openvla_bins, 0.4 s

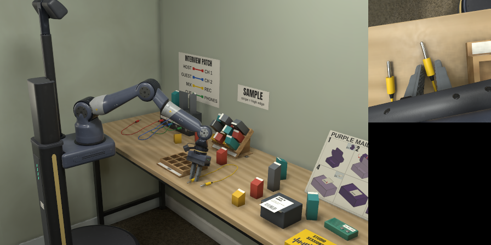R 48 265 1963, -23 97 7, -73 -21 65, 21. Base. Camera 884, -1 -95 -31

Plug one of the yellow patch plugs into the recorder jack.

128 128 128 128 128 128 0 128 128 128
